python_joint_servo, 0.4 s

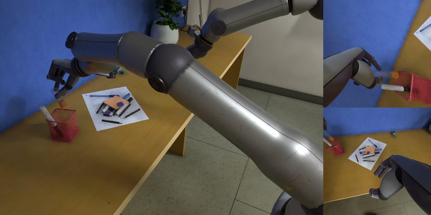R joints -31 49 78 -16 36 56, 585 93 180, -27 46 -84, 94 -5 -34, 45, tips 16 21 136, 25 82 138, 5 82 138, -15 83 134. L joints 14 51 47 119 -23 -166, 769 460 181, 26 50 -83, -95 0 -30, 0, tips 16 -35 136, 24 -68 138, 5 -32 79, -11 -28 71. Camera -34 653 611, 66 -52 -54, -61 -80 3
right.servo_j([-0.546, 0.857, 1.364, -0.286, 0.626, 0.975])
right.gripper.move(0.045)
right.move_thumb(0.016, 0.021, 0.136)
right.move_index(0.025, 0.082, 0.138)
right.move_middle(0.005, 0.082, 0.138)
right.move_ring(-0.015, 0.083, 0.134)
left.servo_j([0.240, 0.885, 0.828, 2.082, -0.393, -2.900])
left.gripper.move(0.000)
left.move_thumb(0.016, -0.035, 0.136)
left.move_index(0.024, -0.068, 0.138)
left.move_middle(0.005, -0.032, 0.079)
left.move_ring(-0.011, -0.028, 0.071)

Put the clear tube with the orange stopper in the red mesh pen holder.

right.move_thumb(0.016, 0.020, 0.137)
left.servo_j([0.252, 0.886, 0.850, 2.044, -0.358, -2.984])
left.move_thumb(0.018, -0.046, 0.134)
left.move_index(0.023, -0.056, 0.134)
